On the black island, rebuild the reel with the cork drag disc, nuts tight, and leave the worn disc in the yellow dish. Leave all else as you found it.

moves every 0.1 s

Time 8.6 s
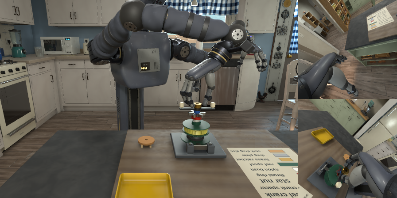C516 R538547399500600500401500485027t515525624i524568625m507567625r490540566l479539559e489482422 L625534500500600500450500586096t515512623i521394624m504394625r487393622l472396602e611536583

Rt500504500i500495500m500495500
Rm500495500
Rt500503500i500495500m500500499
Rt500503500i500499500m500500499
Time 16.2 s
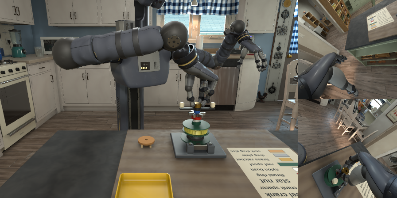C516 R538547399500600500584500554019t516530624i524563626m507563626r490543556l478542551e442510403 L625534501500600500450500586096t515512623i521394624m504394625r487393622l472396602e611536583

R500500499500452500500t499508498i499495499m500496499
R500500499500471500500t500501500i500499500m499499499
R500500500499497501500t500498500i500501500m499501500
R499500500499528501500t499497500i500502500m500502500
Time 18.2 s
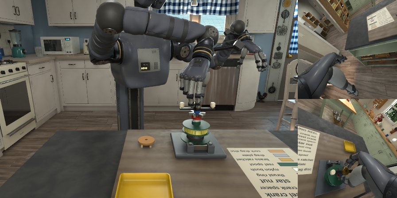C516 R538547399500600500438501421032t515523624i524570625m506570625r490540566l478540559e473485412 L625534501500600500450500586096t515512623i521394624m504394625r487393622l472396602e611536583

R500500501500558501500t500505500i500495500m500495500e542488525
R500499499500557500500e536499519
R500500499500546500500t500505500i500495500m500495500
R500500500500524500500t500505500i500495500m500495500
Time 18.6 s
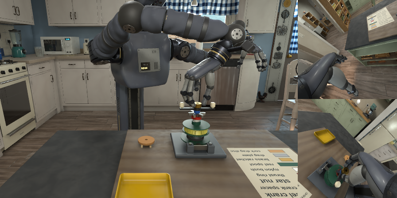C516 R538547399500600500401500484022t515528625i524565625m506566625r490540566l478540559e487484420 L625534501500600500450500586096t515512623i521394624m504394625r487393622l472396602e611536583

Ri500495500m501500500
Rt500502499i500499499m500499499
Rt501507498i499498499m500496498r500500499l501500499
R500501500500488500500t501508498i499497499r500500497l501500497
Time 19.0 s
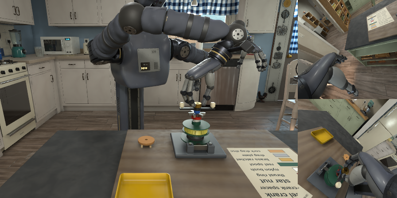C516 R538547399500600500401500486021t515529624i524565625m506565625r490540566l478540559e488485420 L625534501500600500450500586096t515512623i521394624m504394625r487393622l472396602e611536583

R500500500500466500500t501509498i499495499m500495499e486484499
R499499501500450500500r500500497
R499500501500444500500t500509497m500495498r500500497l500500498
R500500500501443500500t499511497i499494498m500495498l500500498e462483491
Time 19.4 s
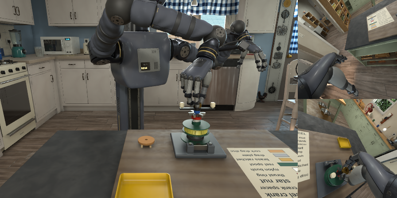C516 R538547399500600500439500421019t516530624i524564625m506564625r490540562l479540556e479478418 L625534501500600500450500586096t515512623i521394624m504394625r487393622l472396602e611536583

R500500500501443500500t499512497i499493498m500494498r500500497l501501498
R499499500500443500500t499513496r500500497l501501498e452493488
R499499500500443499500l500501498
R499500500500443499500t499512497i499495499r500501497l500500498e446507488
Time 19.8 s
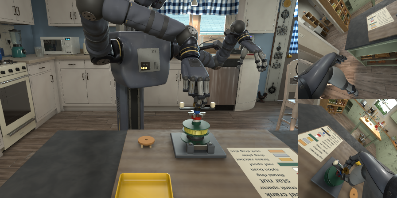C516 R538547400500600500521500402019t516530624i524563625m506564625r490540559l479541553e459475413 L625534501500600500450500586096t515512623i521394624m504394625r487393622l472396602e611536583

R499500500500443500500t500513496i499494498l500500498
R499500500500446500500l500501498
R499500499501454499500r499501499e465518493
R499500499501459499500t499512496
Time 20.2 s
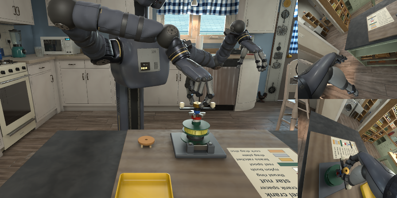C516 R538547400500600500583500444019t516530624i524564625m506565625r490541556l478542551e439481409 L625534500500600500450500586096t515512623i521394624m504394625r487393622l472396602e611536583

R500500499500461500500
R500500499500462500500m499493497r500502499
R500499499501462500500t499510497i499495499m500494498e496541489
R500499499501460500500t499509498i500496499m500495498e505555487
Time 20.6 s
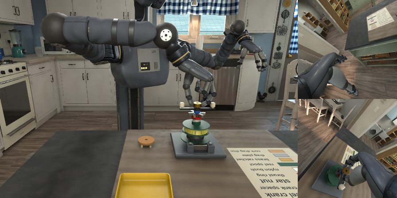C516 R538547400499600500600501499019t515530624i523563625m506564625r490543556l478542551e434494406 L625534501500600500450500586096t515512623i521394624m504394625r487393622l472396602e611536583

R500500498500456500500t499511497e517558489
R500500499500452500500t499513497i499495499m500494498e529546493
R500500499500447500500t499513496
R500500499500449500500t499509498i499496499m500496499
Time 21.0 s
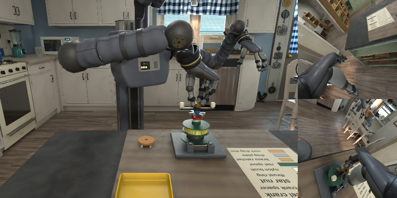C516 R537547399500600500575500567019t516530624i524564626m506564625r490543556l478542551e446513402 L625534501500600500450500586096t515512623i521394624m504394625r487393622l472396602e610536584

R501500500500467500500t500502499i500498499m500498499
R501500500500491501500t500498500i501500500m500501500
R500500500500522501500t499498500i500502500m500502500e481496498
R499500501500545501500t499497500i500503500m500504500
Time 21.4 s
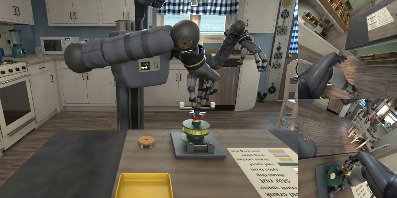C516 R538547399500600500578500562023t516528624i524566626m506566625r490543556l478542551e449513403 L625534500500600500450500586096t515512623i521394624m504394625r487393622l472396602e611536583

R498500501500551500500t499496500i500505500m500505500e459485501
R500499501500548500500i500504500r500499502l500499501
R500500501500546500500r500498506l501498505
R501500501500544500500i499501500r500498505l500498504e486478504
